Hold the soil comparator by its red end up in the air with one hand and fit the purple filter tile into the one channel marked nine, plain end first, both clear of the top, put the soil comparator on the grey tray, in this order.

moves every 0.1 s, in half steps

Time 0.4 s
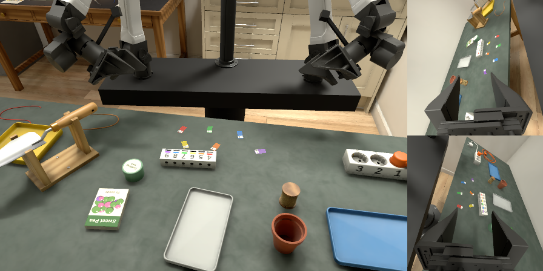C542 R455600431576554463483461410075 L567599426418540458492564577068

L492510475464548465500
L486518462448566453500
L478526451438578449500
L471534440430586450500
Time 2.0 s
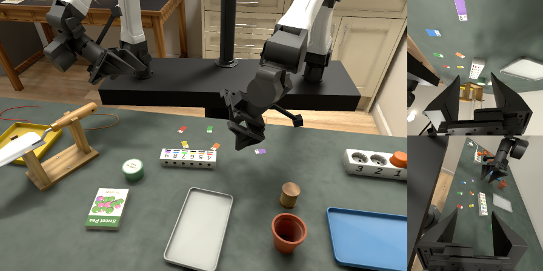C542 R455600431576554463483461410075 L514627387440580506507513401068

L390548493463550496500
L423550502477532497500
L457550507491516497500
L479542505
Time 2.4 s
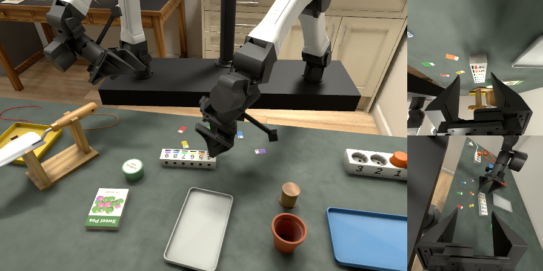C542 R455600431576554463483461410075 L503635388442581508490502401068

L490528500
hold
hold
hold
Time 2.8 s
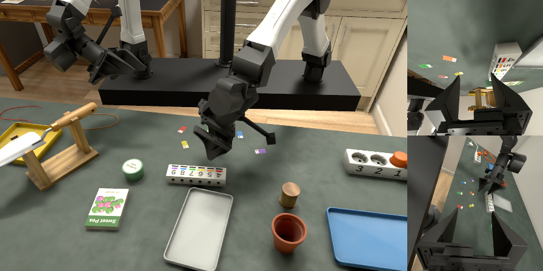C542 R455600431576554463483461410075 L501636387442581507489501401068

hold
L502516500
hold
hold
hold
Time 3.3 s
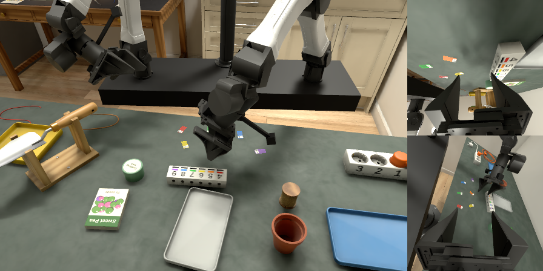C542 R455600431576554463483461410075 L501636387442581507490501401068

L504508485500500498494
L507504469500502500500
L510500448
L520496430498502500500
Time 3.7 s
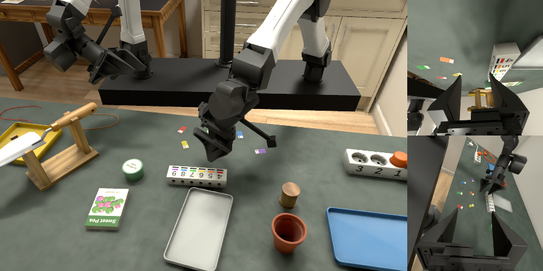C542 R455600431576554463483461410075 L502636384442581508489501401062

L526496419
L529500423498502498500
L517516439
L504536459500502500500
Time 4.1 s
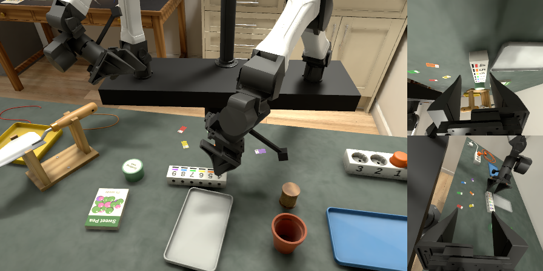C542 R455600431576554463483461410075 L506635371442581506488499401062

L494552485502500500500
L491558505504500497500
L491548505
L493540507
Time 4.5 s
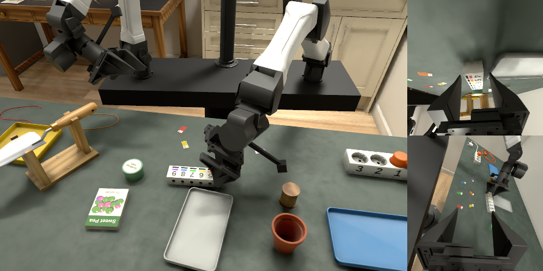C542 R455600431576554463483461410075 L505641369442582506488499401062

L495532509
L498528510503500495500
hold
hold
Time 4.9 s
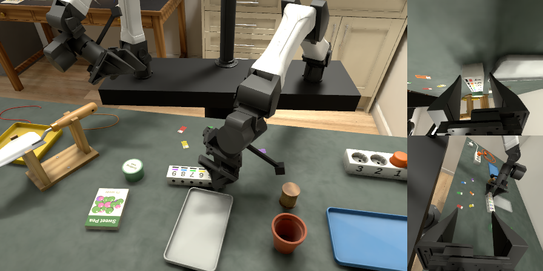C542 R455600431576554463483461410075 L504643369443582506488499401062

hold
L501518506504500497471
hold
hold
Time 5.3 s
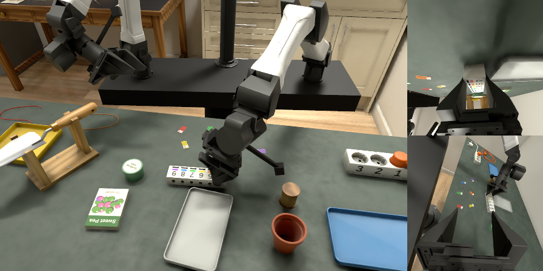C542 R455600431576554463483461410075 L504644369443582506488499401039

hold
hold
L501516504502500498491
hold
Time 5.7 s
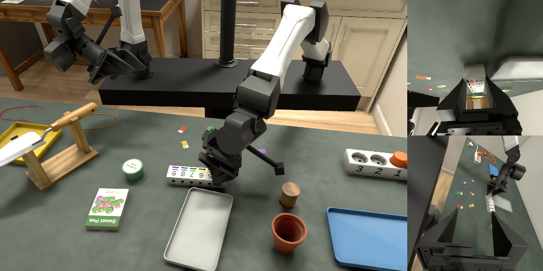C542 R455600431576554463483461410075 L504644369443582506488499401040

hold
R501504496495490507460 L498486500500500500500
R502510490488478514460 L497452496498500500500
R507518481477456524462 L503416491498498500500
R512524472465436534500 L509386480494498503500
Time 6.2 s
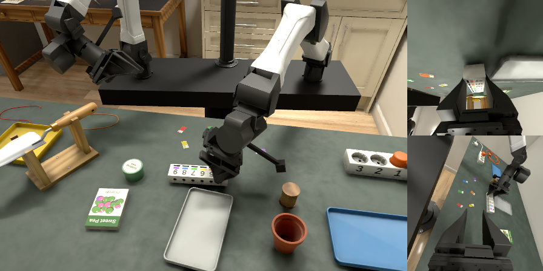C542 R456601430576556468495455411029 L506641370445583508489502401040

R520532459453418539500 L521376464489498506500
R529538449446406543500 L542380445481498509500
R539544439442398541500 L570390427477496512500
R547546434441396537500 L595402417476496512500
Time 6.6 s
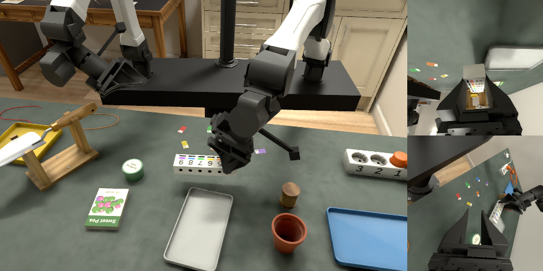C542 R460607422573567488547437438029 L512628364444583504490498401040

R556552431440394533500 L614408414475494510500
R568554427440394529500 L621412417475494508500
R582556427441394525500 L613416430475494508500
R596554429441394521500 L599420444477496508500
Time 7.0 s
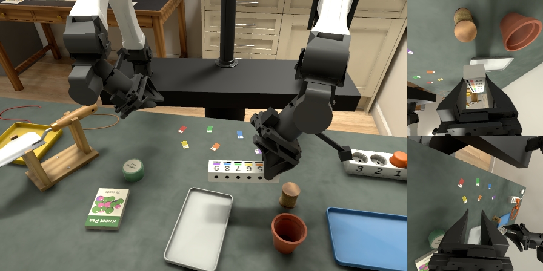C542 R471615410562578503578438501029 L533619351443582493494487401040

R615556432440394517500 L573428461481498507500
R632556439442394515500 L549442476485498506500
R646554447443396513500 L526454484
R657552454445398510500 L511460492
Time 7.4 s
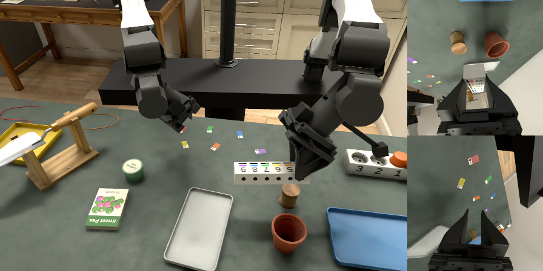C542 R492624399550586509562457565029 L544614346444581486496481402040

R665548467447402508500 L501466496493502505500
R667544479448406506500
R663540493452412503500
R652538503458422502500
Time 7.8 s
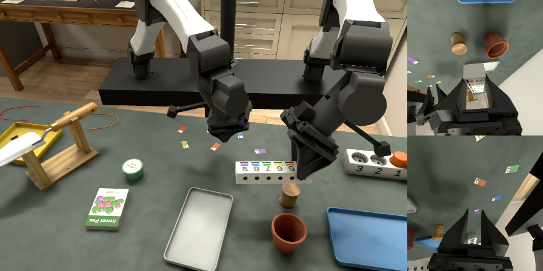C542 R519631394543590507517484597029 L545614347444582487496481402040

R625540507468438501500
R595546510476454502500
R557550514488474502500
R526550512496488503500
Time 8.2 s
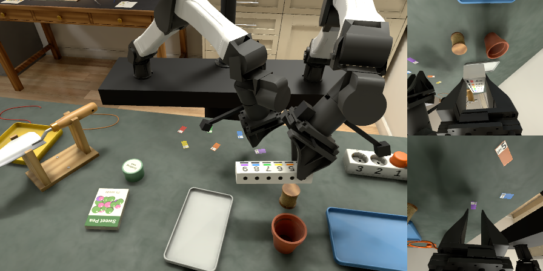C542 R536637396540591505488499599029 L545614346444582487496481402040

R509538509
R501530506
hold
hold
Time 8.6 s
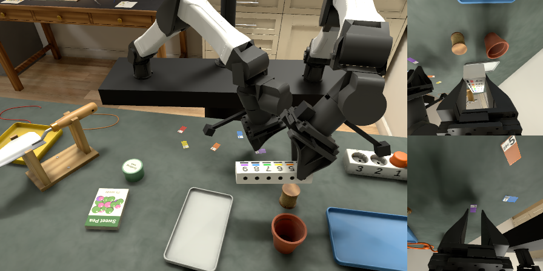C542 R537640397541591505487500599029 L545614347444582487496481402040

hold
R496516503501500504500
hold
R496516503
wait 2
R509522503496500503500
R517528504492500501500
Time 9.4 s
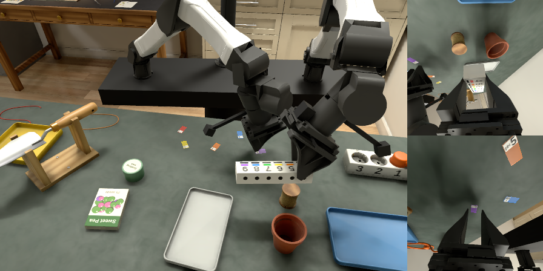C542 R538641396540591504487502599029 L545614346444582487496481402040

R519532503492500501500
R513534504
R507532503498500500500
R501532506
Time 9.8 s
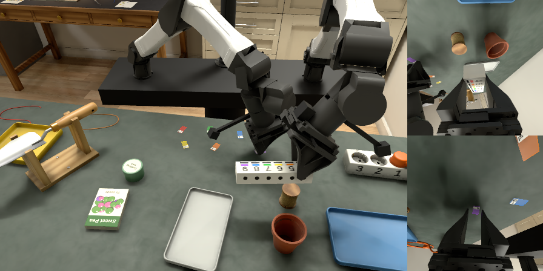C542 R540644396541591500487506599029 L545614346444582487496481402040

R499532506
R499526506
hold
R499524506501500504484
hold
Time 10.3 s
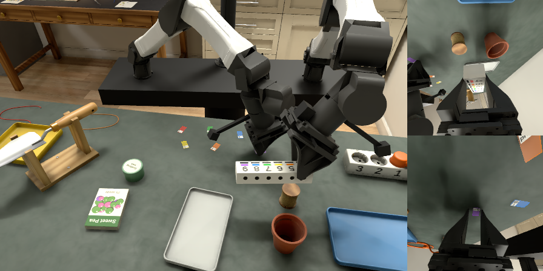C542 R541644396541591500487506599016 L545614346444582487496481402040

R499526506503500504500
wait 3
R501490504500500502500
R500458502496498501500 L491468497
R484436502488494512500 L479476511495508505500
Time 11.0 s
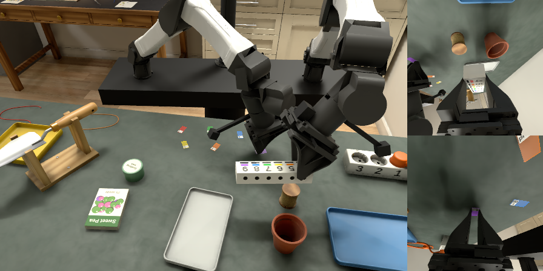C542 R540643396541591500487506599014 L544614347444582487496481402040

R466420501475486524500 L464486530498514502500
R447408498457476539500 L440496558502524502500
R434404494445470549500 L417504581506534499500
R421408500439466562500 L403510608510542498500
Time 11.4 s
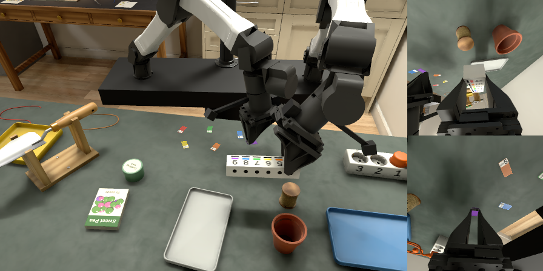C542 R532633396521597486474519595014 L538616354444583495486485402040

R413416503438464568500 L399512623512546498500
R416422505438462572500 L410510625512544498500
R421424502438462574500 L426506612510540498500
R432424506438464574500 L450498584506530501500
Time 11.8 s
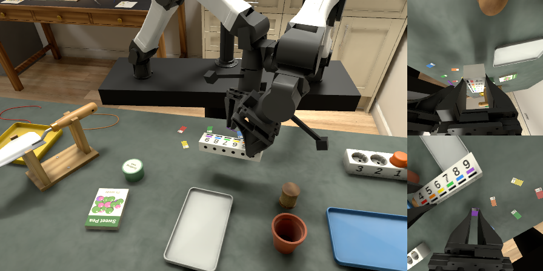C542 R517620397488588454444532576014 L524622373450585515462494408040

R441424513438464572500 L467492560504520501500
R447424524440466572500 L477486538503512504500
R452430528444468569500 L485484522501508504500
R454452515452476560500
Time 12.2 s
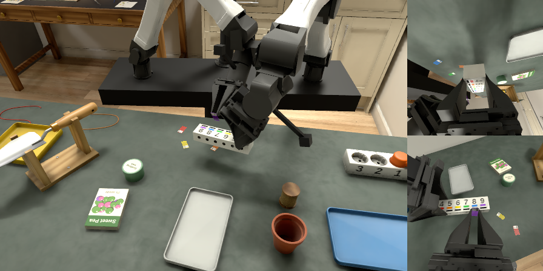C542 R507610400467557424418523553014 L520624381453585522454497411040

R457478498465484548500
R470508488480490531500
R479526485493496517500
R487522484
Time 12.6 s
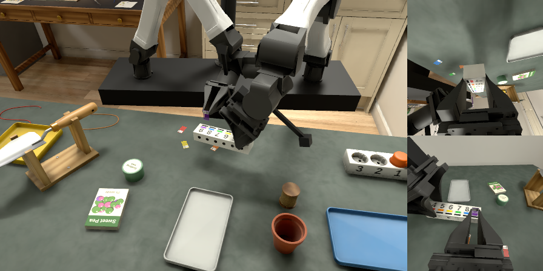C542 R502610400463538415411511544014 L520624381453585522454497411040

R492516487498500502500
hold
R493512497
hold
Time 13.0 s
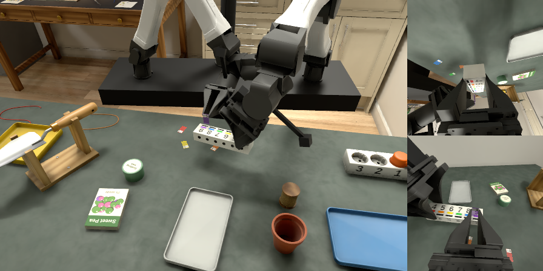C542 R501611398463538415411512544014 L520624381453585522454497411040

R493508497
hold
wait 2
R496506503496502499500
R497504509489502494500
